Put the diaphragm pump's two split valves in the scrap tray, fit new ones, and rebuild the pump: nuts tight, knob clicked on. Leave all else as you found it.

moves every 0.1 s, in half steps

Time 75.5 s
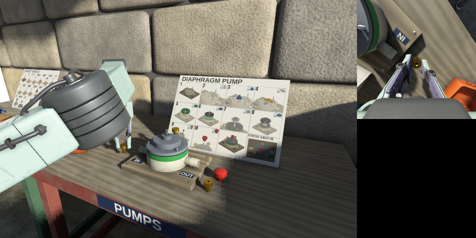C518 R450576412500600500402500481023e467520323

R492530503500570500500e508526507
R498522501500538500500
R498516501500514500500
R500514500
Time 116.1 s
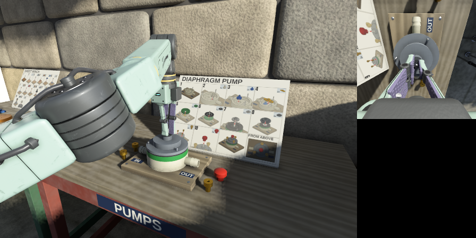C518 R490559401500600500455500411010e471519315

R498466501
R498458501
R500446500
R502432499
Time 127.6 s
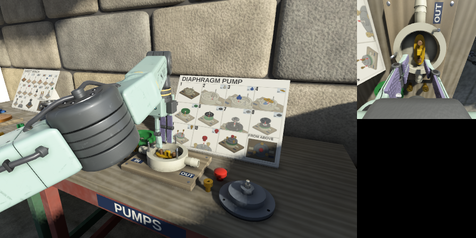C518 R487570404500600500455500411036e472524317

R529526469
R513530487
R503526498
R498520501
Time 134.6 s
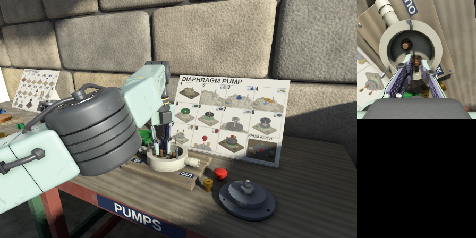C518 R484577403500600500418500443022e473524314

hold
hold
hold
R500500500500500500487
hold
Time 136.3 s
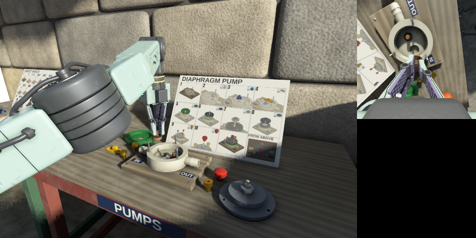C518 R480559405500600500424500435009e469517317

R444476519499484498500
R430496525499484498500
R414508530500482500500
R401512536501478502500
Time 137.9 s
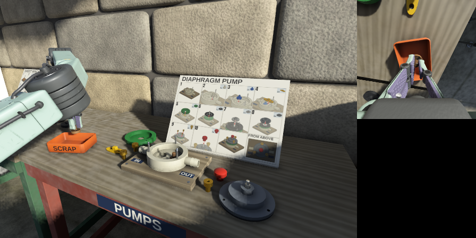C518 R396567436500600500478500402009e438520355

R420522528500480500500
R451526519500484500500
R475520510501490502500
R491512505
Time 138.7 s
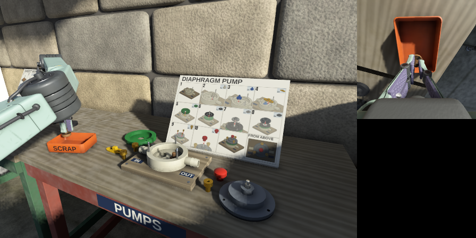C518 R386572439500600500488500401009e430523361

R506538488
R505546491
R502540496
R500530500
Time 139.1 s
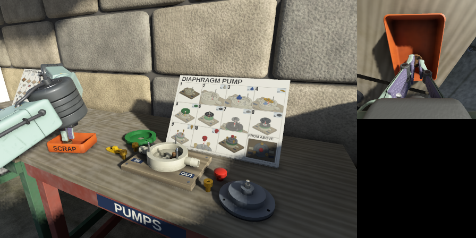C518 R386581438500600500488500401009e433526361

R501522502
hold
R500504500
hold
hold
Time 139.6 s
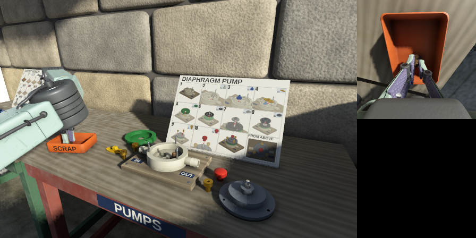C518 R387583438500600500488500401009e434528361

R500500500502500499512
hold
R500500500500500500500
hold
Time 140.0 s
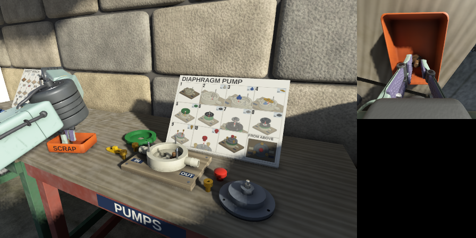C518 R387583438500600500488500401022e434527361

hold
hold
R500492500
R500478500
R510458497
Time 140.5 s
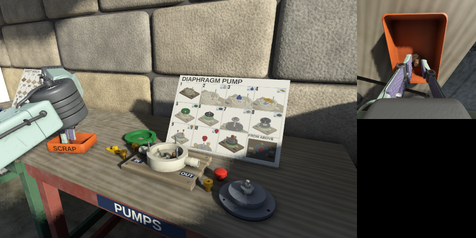C518 R387581438500600500488500401021e433527361

R531444488500498500500
R561444477500496500500
R588462469500496500500
R602478465500496500500
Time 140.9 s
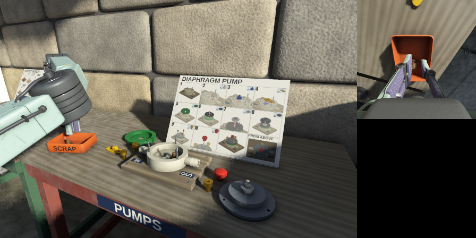C518 R398571434500600501490501401022e440522354

R608486462
R610488461499496498500
R610488461499496498500e555490441
R610488461497496500500e549490440
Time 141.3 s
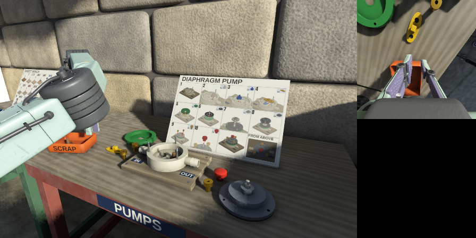C518 R420568425500600501493501400022e454520342

R607488461498496501500
R608488462
R610488461499496498500
R608488462
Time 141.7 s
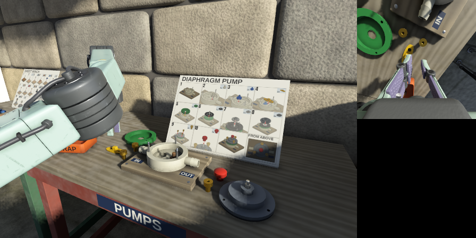C518 R443565417500600500495500400022e463520330

R608488462500496500500
R610490461
R607490461500496500500
R610492461
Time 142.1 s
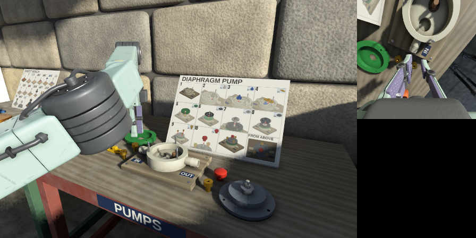C518 R465563409499600500498500400021e469520320

R608496462499496498500
R608508462499496498500
R601522463
R583538470499498498500
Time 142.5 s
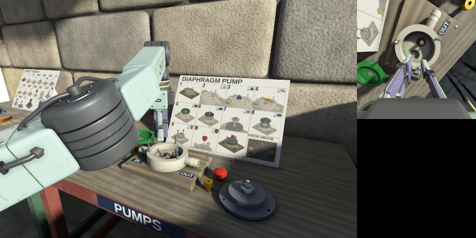C518 R488564401499600500500500400022e473523314

R555554482499496498500
R529556492
R510544497
R502528499502500499500
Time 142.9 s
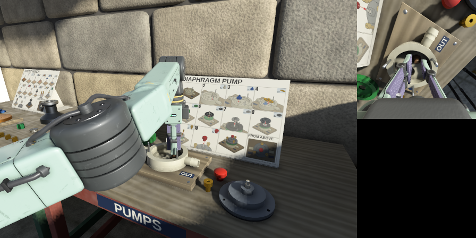C518 R495574398500600500502500400022e475528311

R499522498
R500514500
hold
hold
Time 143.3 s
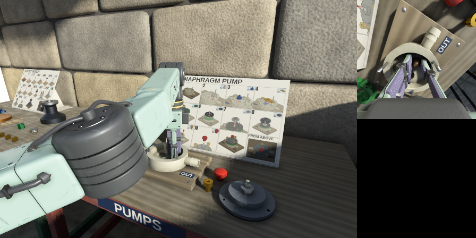C518 R495578398500600500502500400021e476530310

hold
R500500500500500500487
hold
hold
hold
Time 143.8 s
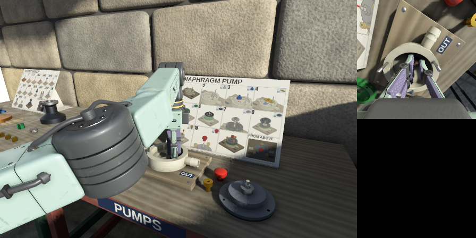C518 R495577398500600500502500400011e476529310

hold
hold
R500498500500500500497
R500490500
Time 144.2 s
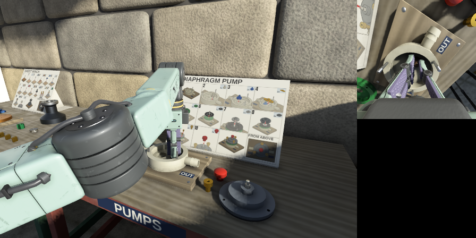C518 R495577398500600500502500400010e476529310

R498478501
R498464501
R496452501
R481440508500502500500
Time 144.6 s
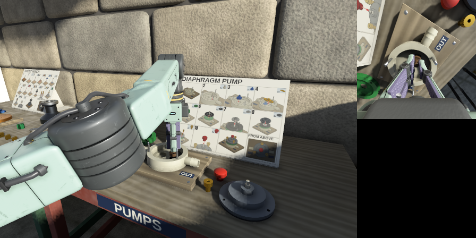C518 R495571398500600500502500400010e475526311

R458432515
R433442525500504500500
R420464531
R422482531
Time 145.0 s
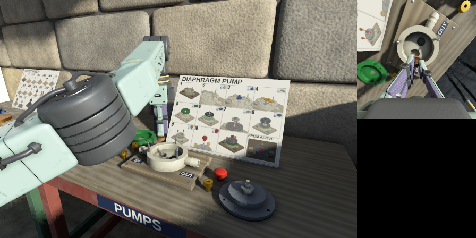C518 R483559403500600500500500400010e471520316

R436492526498502501500
R432500526
R418508532500504500500
R402512537
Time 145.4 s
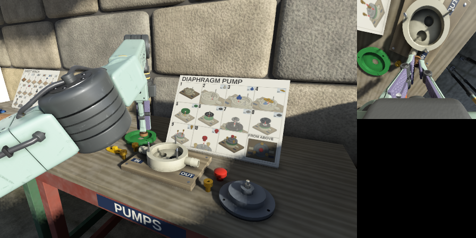C518 R468559409500600500498500400010e468519321

R396514540500504500500
R390514542501504502500
R391514543
R393514542501504502500
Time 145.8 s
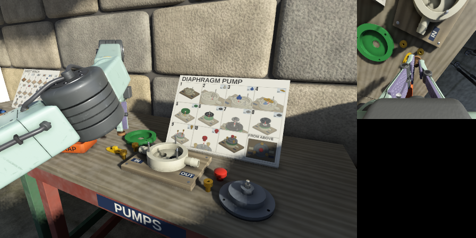C518 R446562417500600500496500400010e463519330

R388514543
R388514543500504500500
R390514542
R390514542500504500500
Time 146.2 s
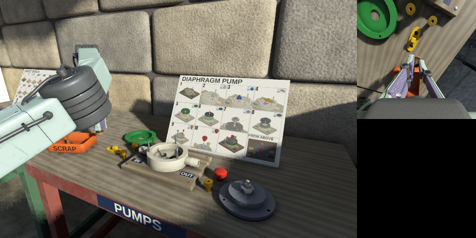C518 R423565427500600500493500400010e453520343

R394514541
R400516539501504502500
R414518533
R440522525
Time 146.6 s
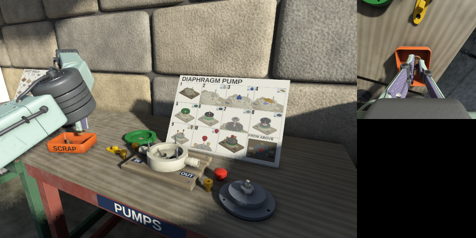C518 R403568435500600500491500400010e441521354

R463524514500502500500
R485516507
hold
hold
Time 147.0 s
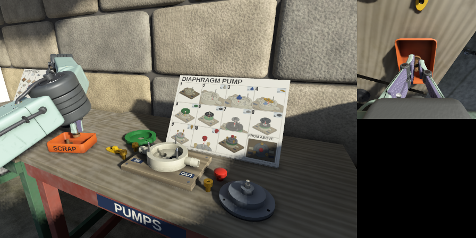C518 R397571437500600499490500401010e437523357

hold
hold
R500522503e503502498
R501544504
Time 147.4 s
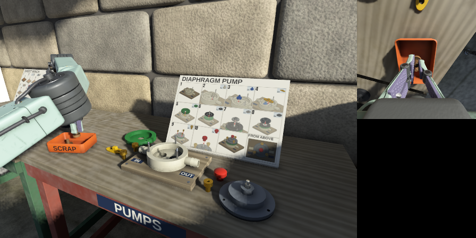C518 R398573437500600500490500401010e438523357

R501548504
R501538502
R500528500
R499520498
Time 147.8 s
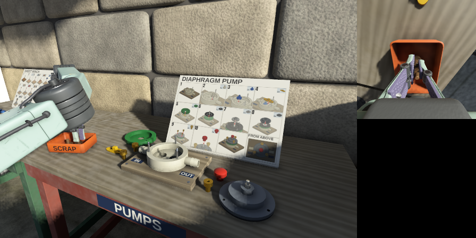C518 R398581437500600500490500401010e439527357

R500510500
hold
hold
hold
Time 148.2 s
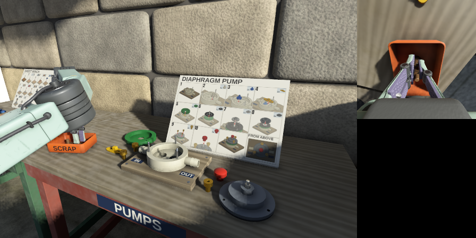C518 R398583437500600500490500401010e439527357

R500502500500500500536
hold
hold
hold
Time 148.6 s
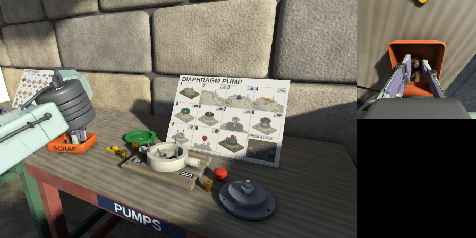C518 R398583437500600500490500401030e439527357

hold
hold
hold
hold
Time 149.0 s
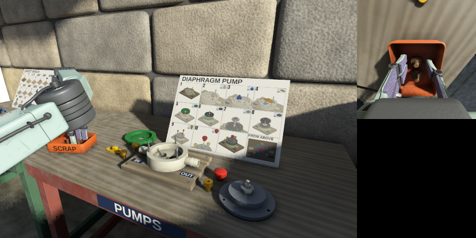C518 R398583437500600500490500401046e439527357

R500484500
R500456500
R510434497
R528426490502502499500
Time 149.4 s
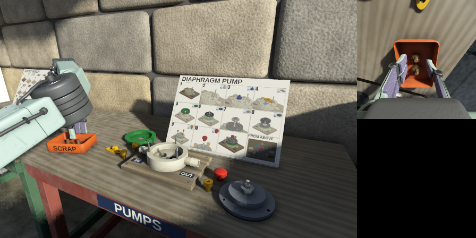C518 R399573437500600500490500401046e438524357

R560432483499508496500
R587446474499512493500
R605464468497514490500
R612474464497514487500
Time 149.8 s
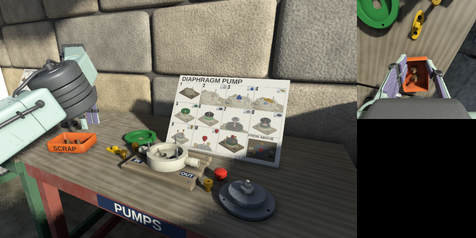C518 R417563431506600499481500402046e444517349

R617478463496516485500
R618480465496516485500
R618480465496516485500
R617480463496516485500
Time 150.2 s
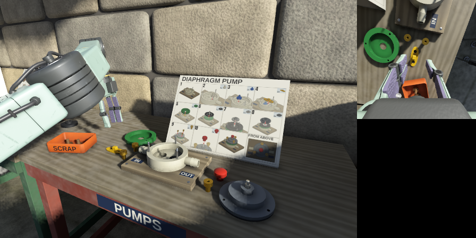C518 R442559423515599496470500405046e452514340

R614480463494514487500
R615480465494516487500
R612482467494516487500
R605482468494514487500
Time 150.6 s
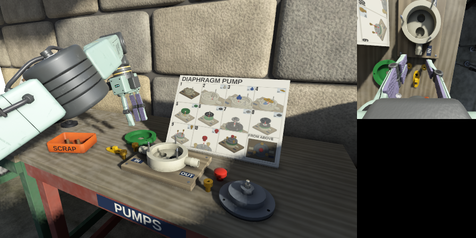C518 R465555416523597490460500408046e456511334

R586484473496512488500
R563488480497508492500
R538492487498506494500
R516496495
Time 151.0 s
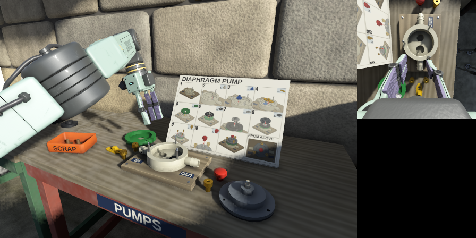C518 R477552412527595486455500411046e457511331

hold
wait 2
B501501500
B506505500
B513511500
